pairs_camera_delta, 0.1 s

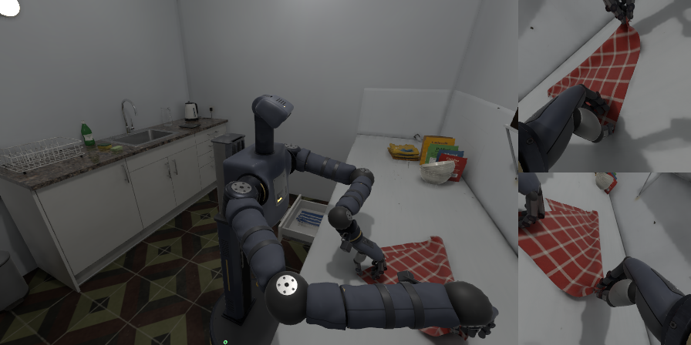R 471 365 557, 19 90 39, 75 -39 53, 0, tips 15 38 125, 22 52 126, 1 52 127, -12 47 121, -28 48 110. L 360 337 777, 4 91 40, -95 -8 29, 26, tips 14 -27 124, 21 -67 126, 4 -68 125, -13 -68 122, -27 -69 110. Base. Camera 1525, -1 -91 -41

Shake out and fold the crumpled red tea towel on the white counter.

R: position x=+0 y=+0 z=+0 thumb thumb_x=+3 thumb_y=+32 thumb_z=-15 index index_x=-3 index_y=-18 index_z=-8 middle middle_x=+3 middle_y=-11 middle_z=-6 ring ring_x=+0 ring_y=+0 ring_z=+0 little little_x=+0 little_y=+0 little_z=+0 | L: position x=+2 y=+2 z=+0 rotation rx=+0.0 ry=+0.0 rz=-0.1 grip=-9 thumb thumb_x=+1 thumb_y=-4 thumb_z=+1 index index_x=+0 index_y=+6 index_z=+0 middle middle_x=+0 middle_y=+4 middle_z=+1 ring ring_x=+0 ring_y=+5 ring_z=+0 little little_x=+0 little_y=+6 little_z=+0 | base forward=+0 left=+0 turn_left=+0.0
